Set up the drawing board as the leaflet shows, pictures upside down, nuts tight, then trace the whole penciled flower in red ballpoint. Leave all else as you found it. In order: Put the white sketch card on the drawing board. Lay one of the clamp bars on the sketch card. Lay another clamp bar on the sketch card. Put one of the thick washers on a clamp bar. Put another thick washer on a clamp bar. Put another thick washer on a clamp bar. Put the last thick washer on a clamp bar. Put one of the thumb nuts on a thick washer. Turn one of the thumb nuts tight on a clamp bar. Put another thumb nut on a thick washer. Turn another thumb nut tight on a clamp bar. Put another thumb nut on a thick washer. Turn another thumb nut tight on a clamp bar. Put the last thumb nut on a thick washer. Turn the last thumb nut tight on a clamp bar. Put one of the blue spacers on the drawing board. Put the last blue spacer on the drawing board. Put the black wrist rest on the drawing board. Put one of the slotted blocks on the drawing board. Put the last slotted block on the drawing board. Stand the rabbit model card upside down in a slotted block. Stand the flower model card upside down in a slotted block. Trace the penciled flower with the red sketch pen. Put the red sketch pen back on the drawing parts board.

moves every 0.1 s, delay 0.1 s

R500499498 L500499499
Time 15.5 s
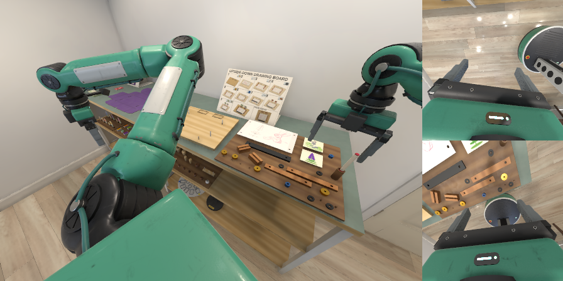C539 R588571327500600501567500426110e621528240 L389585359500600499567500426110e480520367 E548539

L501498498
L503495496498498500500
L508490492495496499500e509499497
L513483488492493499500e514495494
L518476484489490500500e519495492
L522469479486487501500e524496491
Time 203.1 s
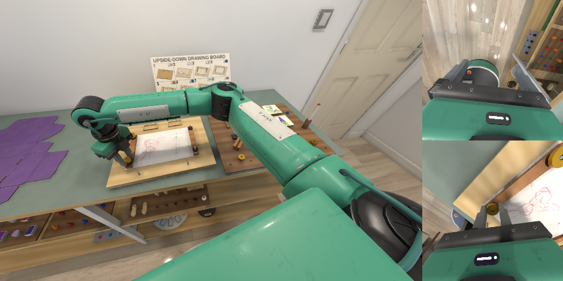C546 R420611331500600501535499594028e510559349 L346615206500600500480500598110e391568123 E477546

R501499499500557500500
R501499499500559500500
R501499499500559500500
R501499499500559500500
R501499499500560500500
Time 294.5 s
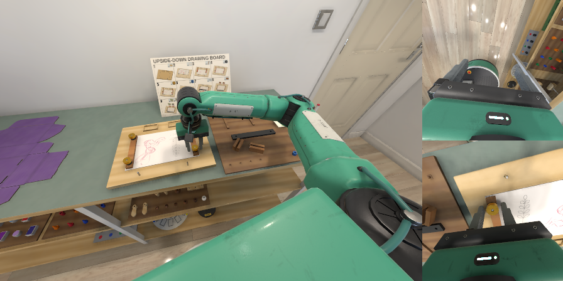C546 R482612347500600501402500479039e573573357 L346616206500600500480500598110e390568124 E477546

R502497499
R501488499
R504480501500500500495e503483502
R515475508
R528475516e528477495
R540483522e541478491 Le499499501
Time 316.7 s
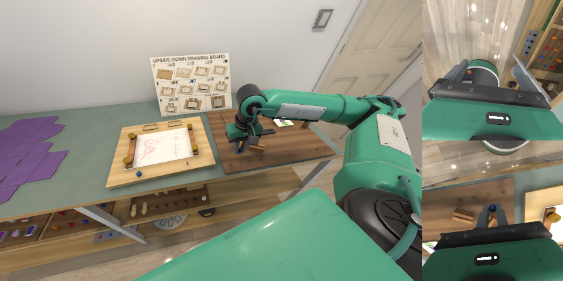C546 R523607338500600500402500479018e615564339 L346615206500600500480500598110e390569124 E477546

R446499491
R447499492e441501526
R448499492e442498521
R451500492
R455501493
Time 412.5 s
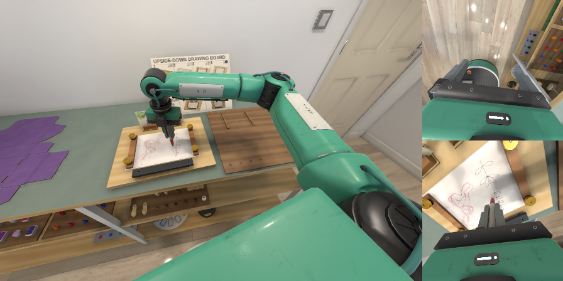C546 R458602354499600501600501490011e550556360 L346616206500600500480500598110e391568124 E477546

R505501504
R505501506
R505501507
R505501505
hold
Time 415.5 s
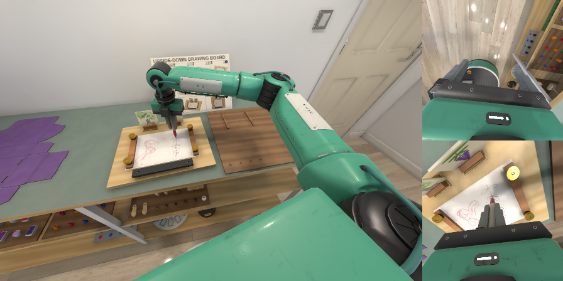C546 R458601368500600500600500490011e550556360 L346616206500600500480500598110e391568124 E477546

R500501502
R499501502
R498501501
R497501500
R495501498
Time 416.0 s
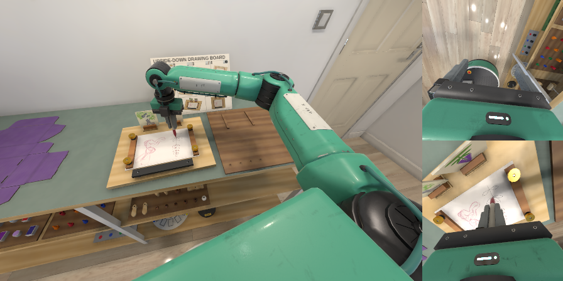C546 R458601369500600501600500490011e549556359 L346616206500600500480500598110e391568124 E477546

R493501497
R493502497
R493502496
R494501495
R495501494
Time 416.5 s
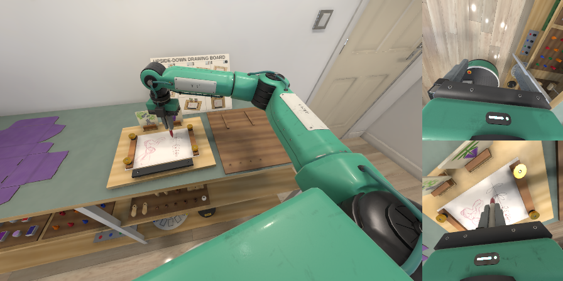C546 R454601368500600501600500490011e546556359 L346616206500600500480500598110e391568124 E477546

R496501493
R497501492
R498501494
R500501497
R503501499
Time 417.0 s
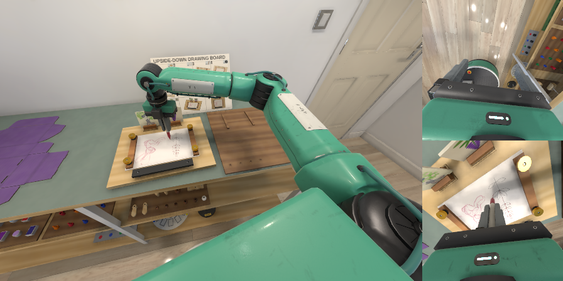C546 R452601365500600501600500490011e544556359 L346616206500600500480500598110e391568124 E477546

R505501500
R507501500
R508501500
R508501501
R508501503
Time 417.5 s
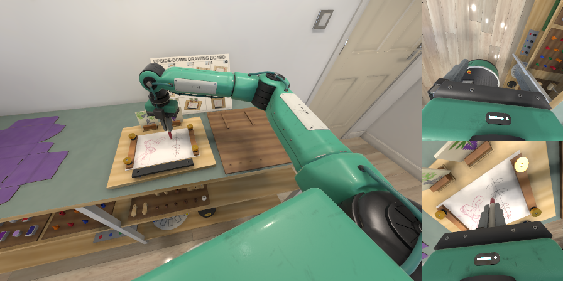C546 R454601365499600501600501490011e546556359 L346616206500600500480500598110e391568124 E477546

R508501504
R508501504
R507501505
R507501506
R506502506
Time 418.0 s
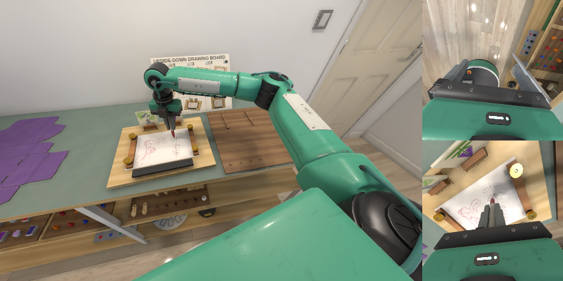C546 R456601367499600501600501490011e549556359 L346616206500600500480500598110e391568124 E477546

R505502504
R506501503
R507501502
R509501502
R510501501
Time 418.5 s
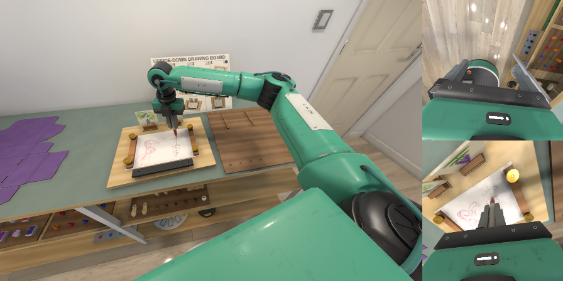C546 R459601369499600501600501490011e551556360 L346616206500600500480500598110e391568124 E477546

R510501500
R509501500
R508501499
R508501498
R507501498e503498500
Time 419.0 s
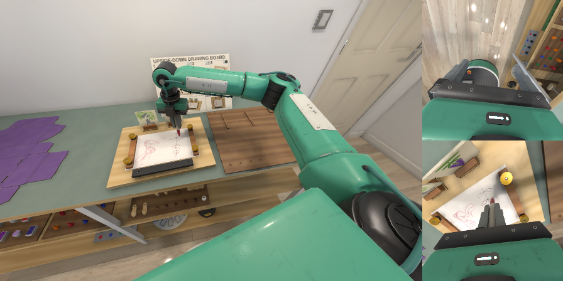C546 R462601369499600501600501490011e554556360 L346616206500600500480500598110e391568124 E477546

R507501497e503498500
R508501496e504500500
R508501495e504502500
R506501496e502501500
R503501497e499500500
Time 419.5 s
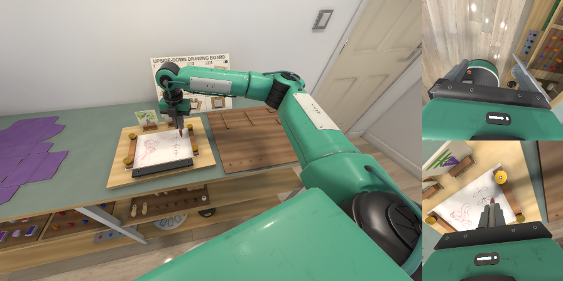C546 R465601368499600501600501490011e557556360 L346615206500600500480500598110e391568124 E477546

R498501498
R495501498
R494501498
R494501499
R494501500
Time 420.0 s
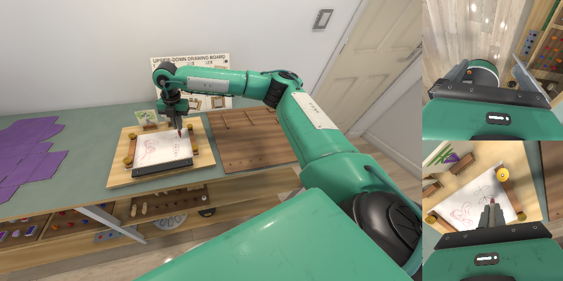C546 R463601367500600501600500490011e555555360 L346615206500600500480500598110e390568124 E477546

R494501501
R496501501
R497501501
R496501502
R495501504
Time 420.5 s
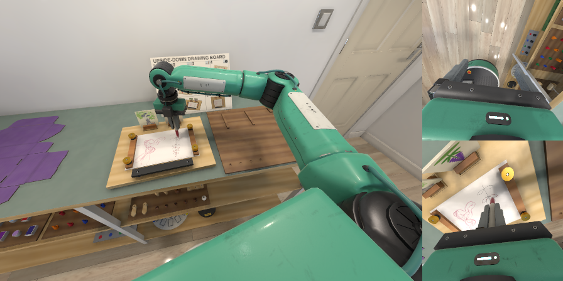C546 R461601367500600501600500490011e553555360 L346615206500600500480500598110e390568124 E477546

R495501504
R496501504
hold
hold
hold
R502501499
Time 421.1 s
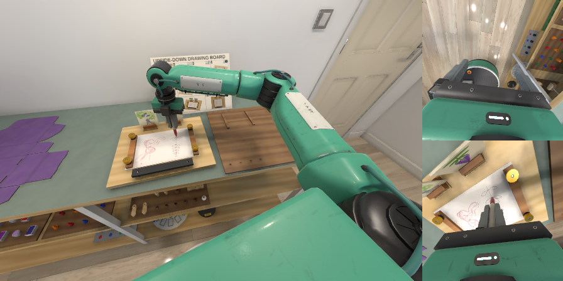C546 R459601369500600500600500490011e550555359 L346615206500600500480500598110e390568124 E477546

R504501497
R507501496
R509501495
R508501495
R506501495
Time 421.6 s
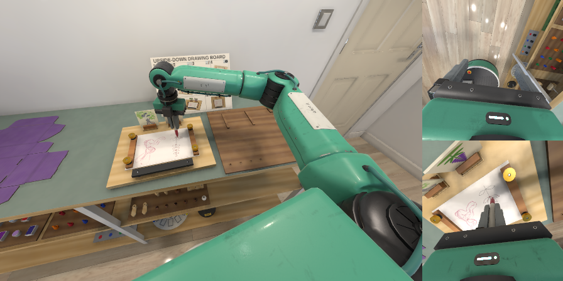C546 R461601368499600501600501490011e553555360 L346615206500600500480500598110e391568124 E477546

R504501496
R504501496
R505501495
R505501494
R504501493
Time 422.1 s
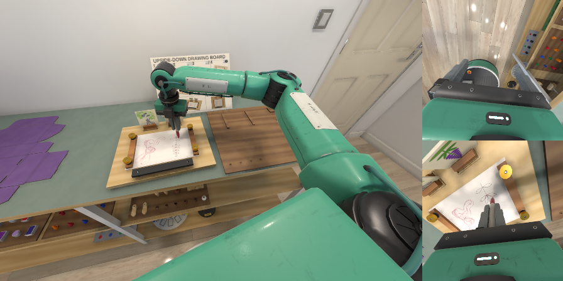C546 R462601366499600501600501490011e555555359 L346615206501600500480500598110e391568124 E477546

R504501493
R503501494
R502501496
R500501498
hold
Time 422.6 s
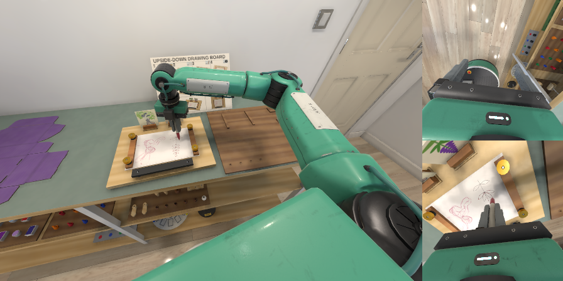C546 R463601363500600501600501490011e555555360 L346615206500600500480500598110e391568124 E477546

R499501499
R499501500
R497501502
R496501503
R495501504
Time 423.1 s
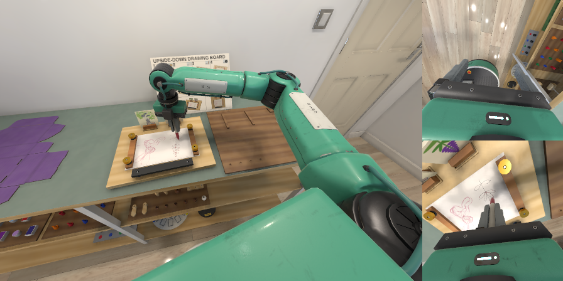C546 R462601364500600500600500490011e554555360 L346615206500600500480500598110e390568124 E477546

R496501504
R497501504
R498501505
R498501507
R498501507
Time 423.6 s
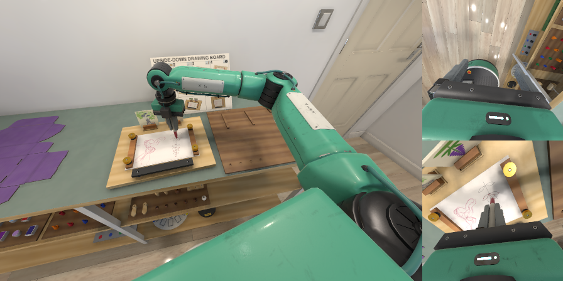C546 R459601366500600500600500490011e552555360 L346615206500600500480500598110e390568124 E477546

R498501506
R499501504
hold
R500501500
R500501496
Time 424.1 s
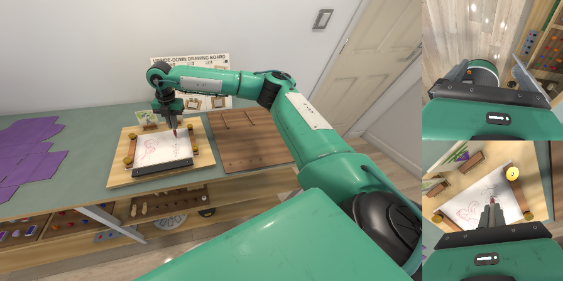C546 R459601368500600500600500490011e550555359 L346615206500600500480500598110e390568124 E477546

R500501493
R500501492
R500501492
R500501492
R499501493
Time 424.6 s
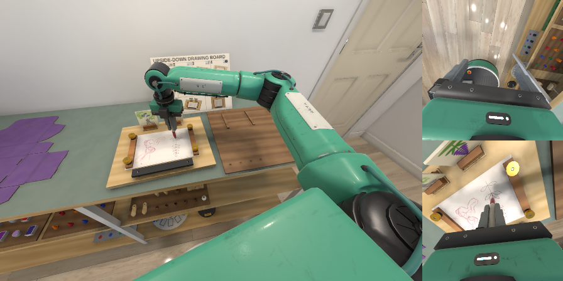C546 R458601365500600501599500490011e550555359 L346615206500600500480500598110e391568124 E477546

R498501494
R497501494
R497501494
R497501494
R498501496
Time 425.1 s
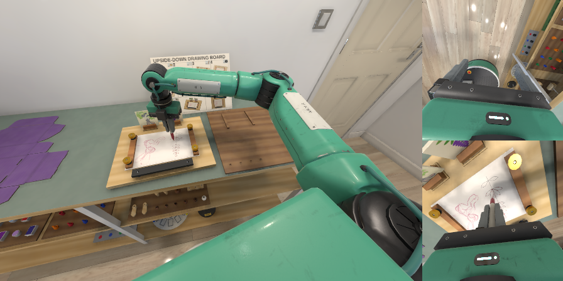C546 R456601363500600501600500490011e549555359 L346615206500600500480500598110e391568124 E477546

R499501499
R500501501
R500501502
R500501504
R501501505
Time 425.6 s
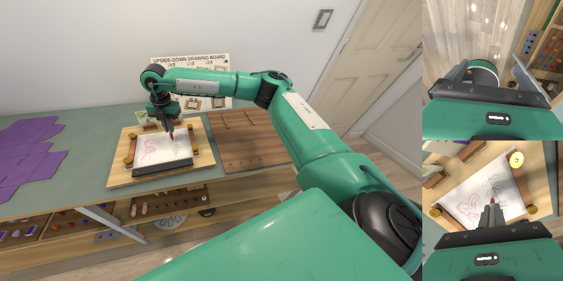C546 R456601363500600500600500490011e548555359 L346615206500600500480500598110e390568124 E477546

R501501506
R502501507
R503501507
R504501507
R504501505
